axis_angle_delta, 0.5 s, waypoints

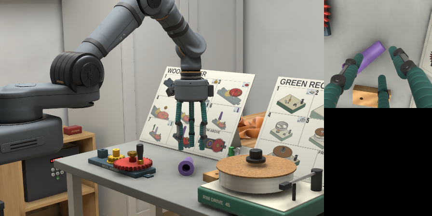R 591 -85 72, -6 -5 -100, 72 68 -8, 57. Base. Camera -551 -1209 482, 66 73 -18, 74 -68 -2

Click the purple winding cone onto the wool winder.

position: -0.8 0.6 -5.0; rotation: 0.00 0.00 -1.00 3.0
base: 0.0 0.0 0.0
